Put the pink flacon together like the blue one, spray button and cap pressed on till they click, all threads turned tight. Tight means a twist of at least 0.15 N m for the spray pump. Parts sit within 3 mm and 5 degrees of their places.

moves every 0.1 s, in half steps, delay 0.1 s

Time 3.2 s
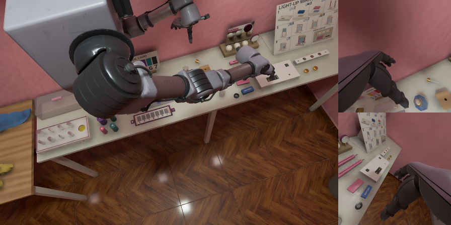C564 R589721411500600500596500528096t515488623i526605624m505606625r484606622l460602603e510644350 L505702467503600501538500408096t515512623i526395624m505394625r484394622l460398603e431665437

hold
Rm500498500
Rm500481499r501490501l500498501
Rm500456485r504458494l505476507
Rm500446462r505437467l511447495
Ri500499500m500460457r503451447l512441467
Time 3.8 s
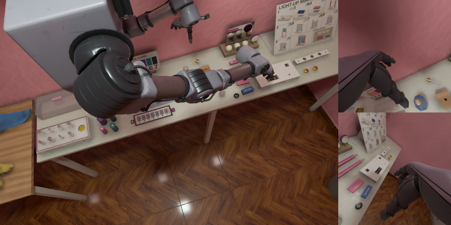C564 R589721411500600500596500528085t515488623i526605624m505571617r487575620l464586609e510644350 L505702467503600501538500408096t515512623i526395624m505394625r484394622l460398603e431665437

Rm500484470r501479455l507464454
Rm500496488l501491467
Ri500501500m500499494r500500493l499501486
Rm500500495l500501494
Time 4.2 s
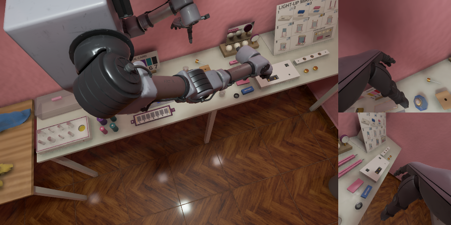C564 R589721411500600500596500528071t515488623i526605624m505544578r489540567l473538563e510644350 L505702467503600501538500408096t515512623i526395624m505394625r484394622l460398603e431665437

Rm500500497
Lr501511501l500502501
Lr504542494l505524507
Lr505563467l511553495
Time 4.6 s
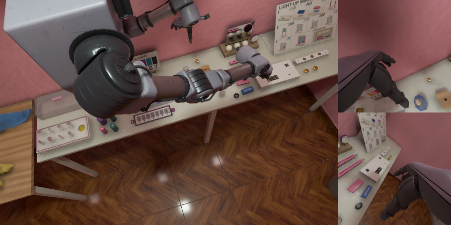C564 R589721411500600500596500528071t515488623i526605625m505544575r489540566l473538560e510644350 L505702467503600501538500408096t515512623i526395624m505394625r486412622l462405607e431665437

Lr503549448l512559467
Lr501520458l507536454
Lr500503480l501509467
Lr500501493l499499486
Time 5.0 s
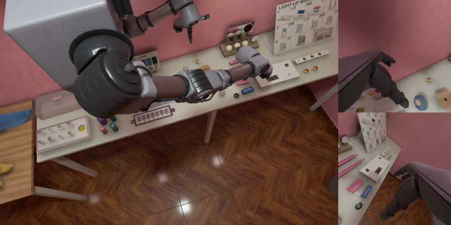C564 R589721411500600500596500528071t515488623i526605625m505544575r489540566l473538560e510644350 L505702467503600501538500408096t515512623i526395624m505394625r489460571l473463566e431665437

Lr500500495l500499494
Rt500503501i500496501 L496496492t500497501i500503501m500504500
Rt500507501i499493501 L488492482t500493501i499507501m500507500
Rt500510501i499491501 L478486465t500490501i499510501m500510500
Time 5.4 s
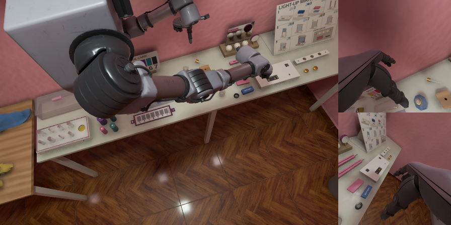C564 R589721411500600500596500528066t515491624i525601626m505544575r489540566l473538560e510644350 L504701466503600501538500408096t515509624i526398626m505398625r489460566l473462560e430665436

Rt500511500i499491500 L467478446t500494500i500504500m500505500
Rt500510498i499490497 L462472432t500496500i500503500m500505500
Rt500510493i499490493 L459472430t500496501l500500499
Rt500510489i499490489 L463476441t500490501i500505500m500505500r500500497l500500498
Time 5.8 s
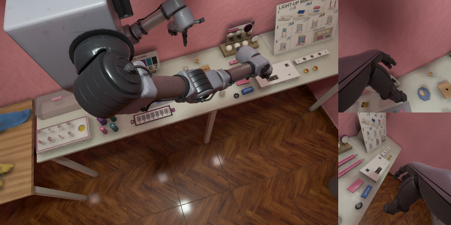C564 R589721411500600500596500528047t515504623i524588624m505544575r489540566l473538560e510644350 L497697455504600501538500408082t515502624i525404626m505405625r489460566l473462560e425666425

Rt500510486i499491487 L474484460t500499500i500501500m500501500r500501500l500501500
Rt500507494i500498498 L486490478t500498500m500502500r500500501
Rt500507499i499494498m500500498r500501498l500500498 Lt500505499m500498500l500500501
Rt500500498i500499497m500500499r500501500l500500499
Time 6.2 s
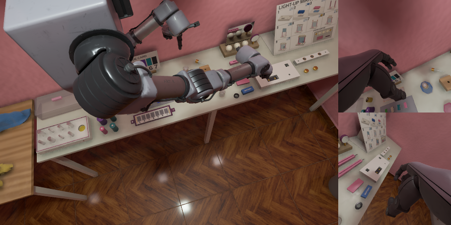C564 R589721411500600500596500528029t515516611i524578614m505544574r489540566l473538559e510644350 L493694447503600501538500408076t515498625i525406626m505407625r489460566l473463560e421665407

Rt500501497i500498495
Rt500501499i500499500 Lt500501500
Rt500499499i500500499m500500501r500499500l500500501
R502500497501502498500t500500499i500499499
R506502492502504497500t500500499i500500499
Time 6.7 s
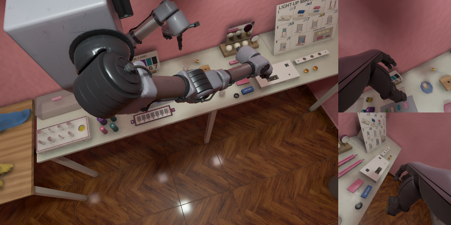C564 R589721410500600500596500527027t515517609i524576610m505544574r489540566l473538559e510645349 L493694447503600501538500408080t515501624i525406626m505405625r489460566l473462560e421665407

R512504486502508494500
R517504483503510492500
R520504478506512492500
R523506470508516488500
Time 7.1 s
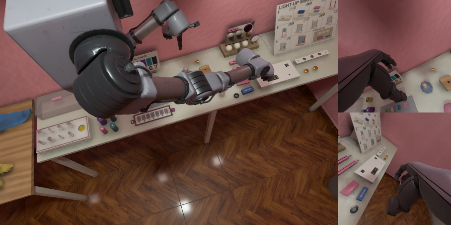C564 R593722407505600503598494520027t516517608i524576610m505544574r489540566l473538560e509646348 L493694447503600501538500408080t515501624i525406626m505405625r489460566l473462560e421665407

R526506462507518486500
R530506457510520482500
R532502454512520479500
R531502451515520479500
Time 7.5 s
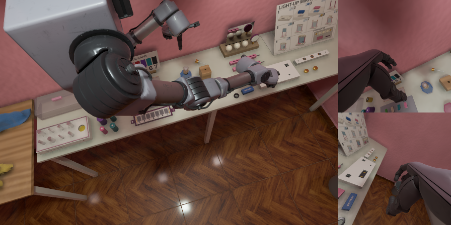C564 R599723398518598509598481506027t516517608i524576610m505544574r489540566l473538560e507649344 L493694447503600501538500408080t515501624i525406626m505405625r489460566l473462560e421665407

R531500448516518477500
R532498444517518475500
R528494442520516475500
R525490439523512474500
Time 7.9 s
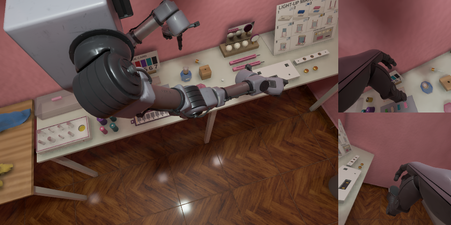C564 R607722387536592518593465490027t516517608i524575610m505544574r489540566l473538560e504654338 L493694447503600501538500408080t515501624i525406626m505405625r489460566l473462560e421665407

R521488439525510474500
R517486441527506475500
R509486445529502476500
R500484447529496479500
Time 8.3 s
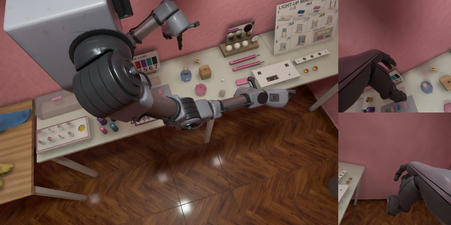C564 R611719375553578532585452478027t516517608i524575610m505544574r489540566l473538560e499658330 L493694447503600501538500408080t515501624i525406626m505405625r489460566l473462560e421665407

R492484445530492482500
R483484447531488487500
R474488453530484492500e466518454
R467492453528480498500e463516455
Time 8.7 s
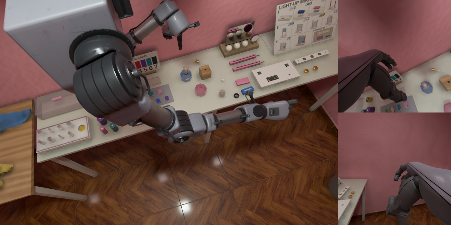C564 R609716366557565550582449474027t516517608i524575610m505544574r489540566l473538560e494661322 L493694447503600501538500408080t515501624i525406626m505405625r489460566l473462560e421665407

R460496455528478505500e463514452
R453498453527476514500e462512447
R445504452524476522500
R441510452519478528500
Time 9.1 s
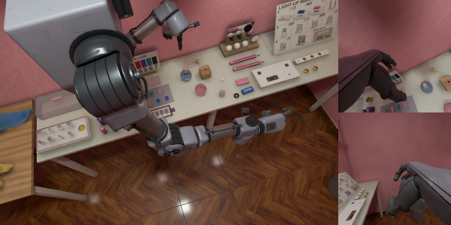C564 R599715357543557570589458479027t516517608i524575610m505544574r489540566l473538560e486665312 L493694447503600501538500408080t515501624i525406626m505405625r489460566l473462560e421665407

R436516448515480535500
R432520443510484541500
R433522439507490546500
R434522434503496548500
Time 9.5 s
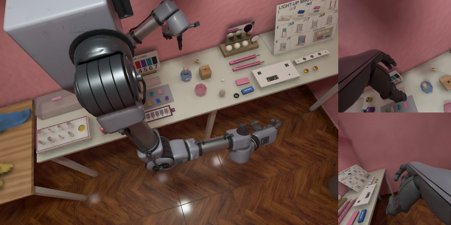C564 R582719345515558580599489489027t516517608i524575610m505544574r489540566l473538560e476665298 L493694447503600501538500408080t515501624i525406626m505405625r489460566l473462560e421665407

R434520427498502552500
R437520422492508553500
R440518417488516552500
R446512416486524549500
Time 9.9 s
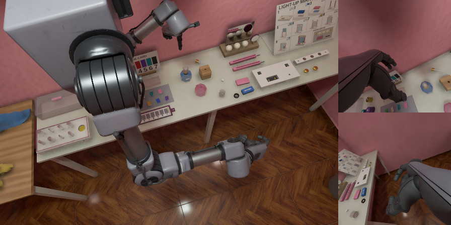C564 R568724328496564577595526483027t516517608i524575610m505544574r489540566l473538560e468663287 L493694447503600501538500408080t515501624i525406626m505405625r489460566l473462560e421665407

R448508413481530545500
R452502411479534541500
R456496409477540537500
R461490409474544531500
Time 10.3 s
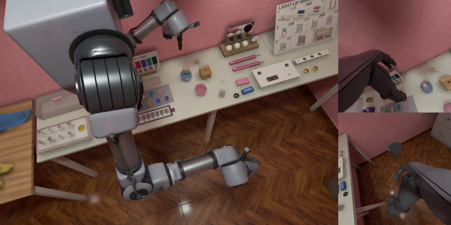C564 R557725309493573568576548456027t516517608i524575610m505544574r489540566l473538560e461660277 L493694447503600501538500408080t515501624i525406626m505405625r489460566l473462560e421665407

R465484410472546522500
R472476415471546517500
R477470418473546511500
R480466423475546505500
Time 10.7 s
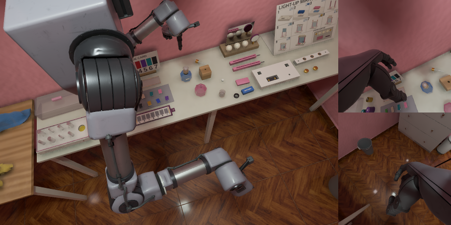C564 R552721292502584555552546428027t516517608i524575610m505544574r489540566l473538560e457656271 L493694447503600501538500408080t515501624i525406626m505405625r489460566l473462560e421665407

R479462425476544500500
R483458433476542496500
R487456438476540493500
R488456448478538490500
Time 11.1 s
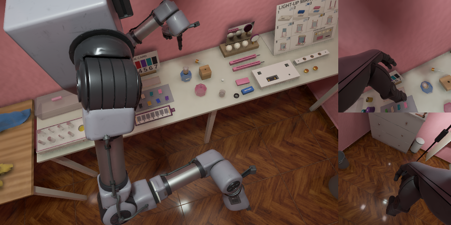C564 R548713275518592536526530408027t516517608i524575610m505544574r489540566l473538560e453651263 L493694447503600501538500408080t515501624i525406626m505405625r489460566l473462560e421665407

R489456453480534486500
R491456457483530486500
R492460463486526485500
R494462469487524486500
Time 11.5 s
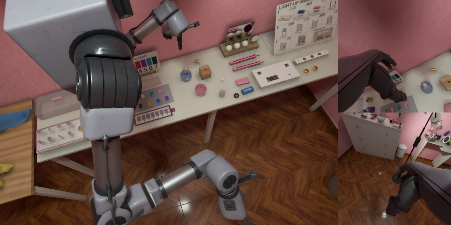C564 R547703265533593517505516401027t516517608i524575610m505544574r489540566l473538560e451648259 L493694447503600501538500408080t515501624i525406626m505405625r489460566l473462560e421665407

R493468475489520488500
R496472481491516489500
R496476485492512490500
R497484491495508494500
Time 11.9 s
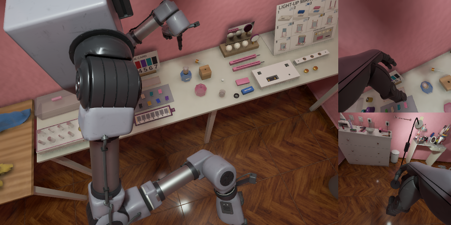C564 R546696259544590504492508401027t516517608i524575610m505544574r489540566l473538560e450645256 L493694447503600501538500408080t515501624i525406626m505405625r489460566l473462560e421665407

R497490493496504495500
R499496497498502499500
hold
hold
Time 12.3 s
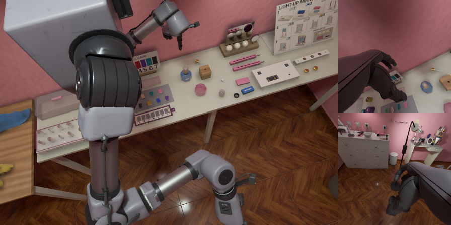C564 R546694258545589502490507401027t516517608i524575610m505544574r489540566l473538560e449644256 L493694447503600501538500408080t515501624i525406626m505405625r489460566l473462560e421665407

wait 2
B500500503
B499499509
B498497517
B497496525
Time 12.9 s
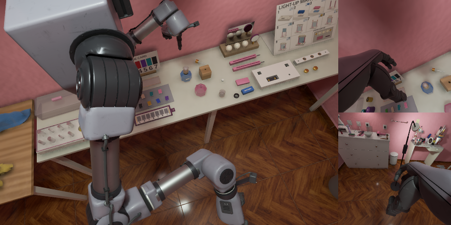C564 R547694260545589502492507401027t516517608i524575610m505544574r489540566l473538560e452645255 L491694448503600501540500408080t515501624i525406626m505405625r489460566l473462560e420665406

B496495532
R500500500 B496494541
B495493548
B494493554
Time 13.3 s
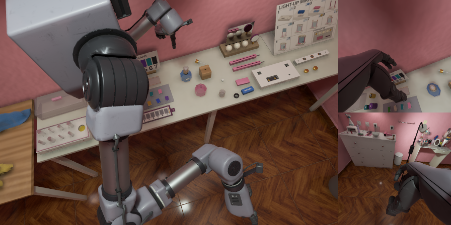C564 R556694268545589507502507400027t516517608i524575610m505544574r489540566l473538560e463645254 L481694450503600502549500413080t515501624i525406626m505405625r489460566l473462560e414665400

B493492560
B493491565
B493489572
B493489574
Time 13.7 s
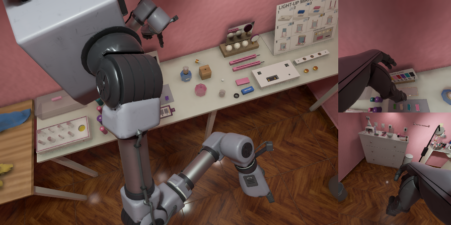C564 R570694287543589515520507402027t516517608i524575610m505544574r489540566l473538560e482645256 L463694451503600502564500423080t515501624i525406626m505405625r489460566l473462560e405665390

B492488579
B491488581
B491488583
B492488585
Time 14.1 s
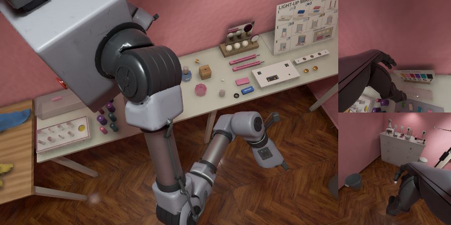C564 R582694313538589524542507410027t516517608i524575610m505544574r489540566l473538560e504645263 L439694448502600503580500441080t515501624i525406626m505405625r489460566l473462560e398665375

B492487585
B491487583
B491488582
B492489581
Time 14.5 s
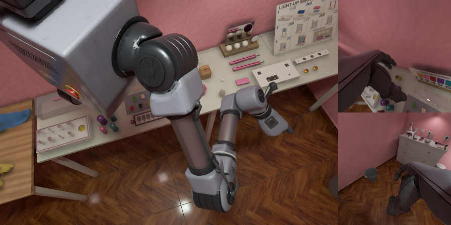C564 R588694343531589533563507423027t516517608i524575610m505544574r489540566l473538560e525645275 L417694438502600503593500462080t515501624i525406626m505405625r489460566l473462560e394665357

B492489579
B492489575
B493489570
B493490567
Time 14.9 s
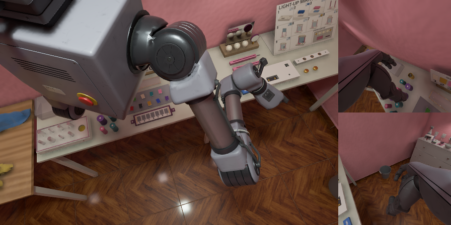C564 R587695372522589539579507439027t516517608i524575610m505544574r489540566l473538560e540645291 L398694425501600504599500484080t515501624i525406626m505405625r489460566l473462560e395665342

B494491561
B494492554
B495493546
B496495541
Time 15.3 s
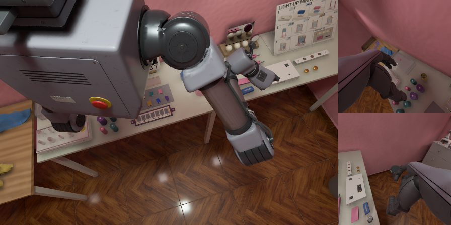C564 R582695390516589542588507452027t516517608i524575610m505544574r489540566l473538560e548645301 L387694414500600504600500500080t515501624i525406626m505405625r489460566l473462560e397665333

L500500500 B497496533
B497497525
B498497517
B499499508
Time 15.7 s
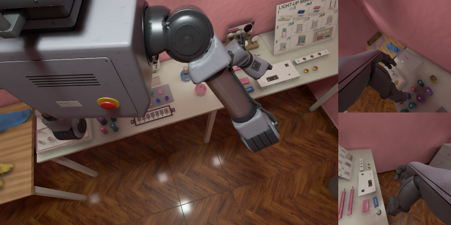C564 R578694403512589544592507462027t516517608i524575610m505544574r489540566l473538560e552645310 L381694406500600504599500510080t515501624i525406626m505405625r489460566l473462560e399665326

hold
hold
hold
hold
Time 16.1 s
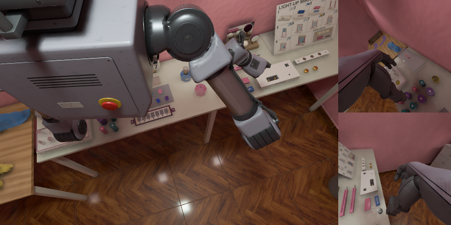C564 R577694404511589544593507463027t516517608i524575610m505544574r489540566l473538560e553644311 L381694405500600504599500512080t515501624i525406626m505405625r489460566l473462560e400665325

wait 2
L498500499502500501500
L492502499503500503500
L485506501508498509500
L478508503513496513500
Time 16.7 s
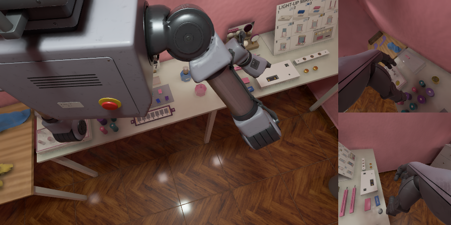C564 R577694404511589544593507463027t516517608i524575610m505544574r489540566l473538560e553644311 L379694405498600505599501512080t515501624i525406626m505405625r489460566l473462560e399665323

L472510501516498516500
L466510501519498519500
L463508502522500522500
L463508502526502524500
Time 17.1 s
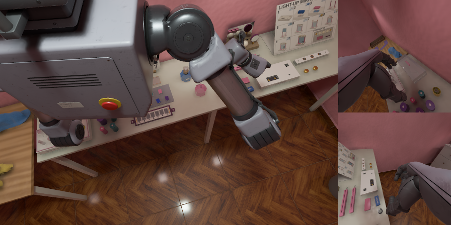C564 R577694404511589544593507463027t516517608i524575610m505544574r489540566l473538560e553644311 L373696406485597517598512515080t515501624i525406626m505405625r489460566l473462560e399663317

L462506500531506526500
L466504499534510524500
L473502499536516523500
L478498501541522522500
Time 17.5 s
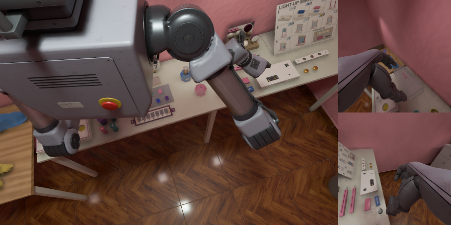C564 R577694404511589544593507463027t516517608i524575610m505544574r489540566l473538560e553644311 L364696407471587540596526514080t515501624i525406626m505405625r489460566l473462560e397659306

L486490504544526519500
L490472511550532519500
L492446525559540520500
L498422535562546517500
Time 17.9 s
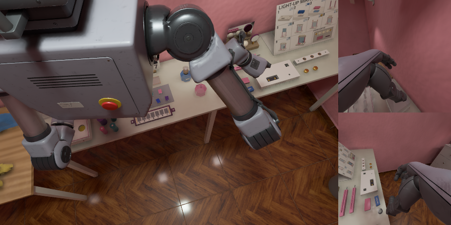C564 R577694404511589544593507463027t516517608i524575610m505544574r489540566l473538560e553644311 L361692410471564572593537505080t515501624i525406626m505405625r489460566l473462560e393653295

L510408539559552514500
L523406538552556509500
L537414534543560504500
L548428525532564500500
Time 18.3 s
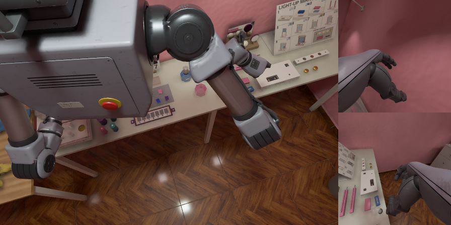C564 R577694404511589544593507463027t516517608i524575610m505544574r489540566l473538560e553644311 L366671419501528596587547486080t515501624i525406626m505405625r489460566l473462560e382649290

L556446515518566498500
L558462505506564496500
L556478498493560496500e455484495
L549494492482554496500e454482497
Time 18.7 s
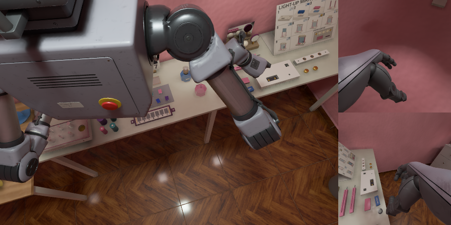C564 R577695404511589544593507463027t516517608i524575610m505544574r489540566l473538560e553644311 L378661421541517589576548456080t515501624i525406626m505405625r489460566l473462560e374647289

L540504488474546495500
L530512485470538496500
L520518484466528499500
L510520482466520501500
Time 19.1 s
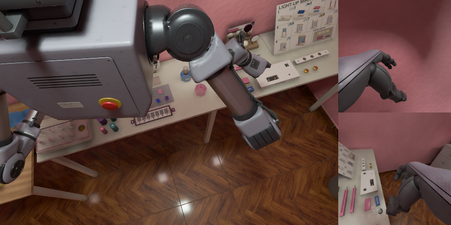C564 R577694404511589544593507463027t516517608i524575610m505544574r489540566l473538560e553644311 L389663417571531563554533422080t515501624i525406626m505405625r489460566l473462560e363642289

L501520484465512503500
L494520485467506504500
L489518488471502505500
L489516490475498504500
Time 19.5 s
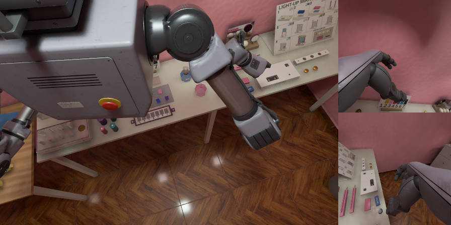C564 R577694404511589544593507463027t516517608i524575610m505544574r489540566l473538560e553644311 L389668414575545549547515413080t515501624i525406626m505405625r489460566l473462560e358639289

L486512493480496504500
L487508494484494503500
L489506496488494504500
L492504497492496504500
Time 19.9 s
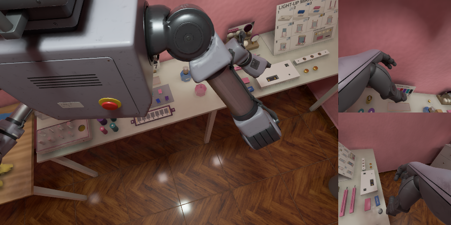C564 R577694404511589544593507463027t516517608i524575610m505544574r489540566l473538560e553644311 L386671411572555542550502413080t515501624i525406626m505405625r489460566l473462560e353636289

hold
L498500499498500499500
hold
hold
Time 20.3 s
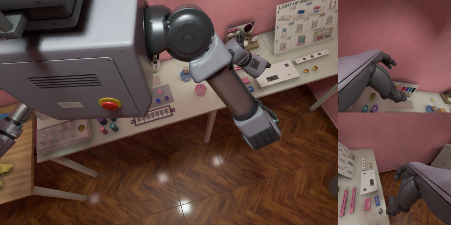C564 R577694404511589544593507463027t516517608i524575610m505544574r489540566l473538560e553644311 L385671411571557542551500414080t515501624i525406626m505405625r489460566l473462560e352636289

hold
R500504500 L500504500
R500512500e500512500 L500512500e503514499
R500520500e502520501 L500520500e500522500
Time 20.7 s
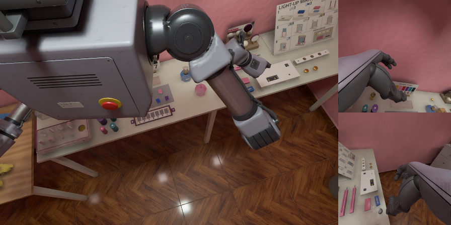C564 R577696404511589544593507463027t516517608i524575610m505544574r489540566l473538560e553645311 L385672411571557541550500414080t515501624i525406626m505405625r489460566l473462560e352637289

R500526500e503528499 L500528500e500530500
R500534500e502534501 L500534500e500536500
R500542500e500542500 L500542500e502544501
R500548500e496546501 L500548500e506548500
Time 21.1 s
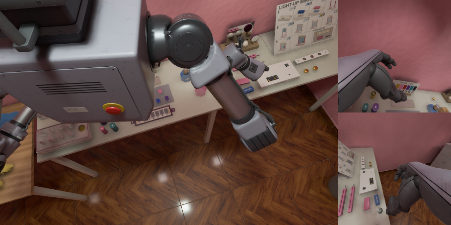C564 R577702404511589544593507463027t516517608i524575610m505544574r489540566l473538560e553650311 L385679411571557541551500414080t515501624i525406626m505405625r489460566l473462560e352642289

R500552500e492548499 L500550500e511548499
R500550500e492548499 L500550500e506546500
R500544500e498544499 L500544500e502544501
R500540500e500540500 L500540500e500542500
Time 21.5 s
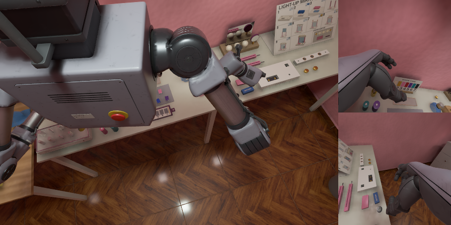C564 R577712404511589544593507463027t516517608i524575610m505544574r489540566l473538560e552660311 L385689411571557541550500414080t515501624i525406626m505405625r489460566l473462560e353652289

R500538500e503540499 L500538500e498540499
R500540500e502542501 L500540500e500542500
R500542500e500542500 L500542500e502542501
R500542500e500542500 L500542500e502542501
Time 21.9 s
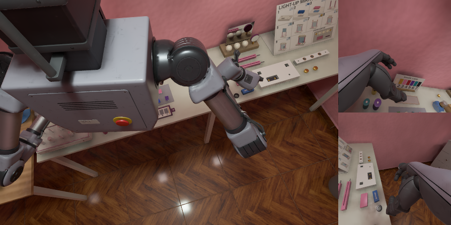C564 R577722404511589544593507463027t516517608i524575610m505544574r489540566l473538560e552671311 L385699411571557541550500414080t515501624i525406626m505405625r489460566l473462560e353663289

R500540500e502540501 L500540500e500540500
R500538500e502538501 L500538500e498540499
R500542500e500542500 L500542500e500542500
R500542500e500542500 L500542500e500542500
